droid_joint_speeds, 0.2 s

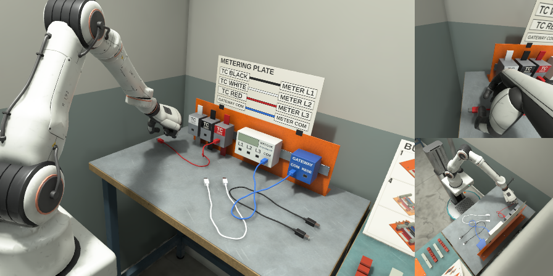R joints -28 32 101 -82 17 131, 725 327 59, 20 44 -87, 90 -43 -1, 11, tips 25 43 155, 25 90 157, 9 62 105, -14 57 93, -30 55 85. Torso joints 512. Base. Camera -101 -543 596, 72 55 -42, 63 -77 8

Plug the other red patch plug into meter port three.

[-0.02, 0.28, -0.10, -0.84, -0.19, 0.79, 0.92, 0.000, 0.000, 0.000, 0.000, 0.000, 0.000, 0.000, 0.000, 0.000, 0.000, 0.000, 0.000, 0.000, 0.000, 0.000, 0.000, 0.000, 0.000, 0.00]
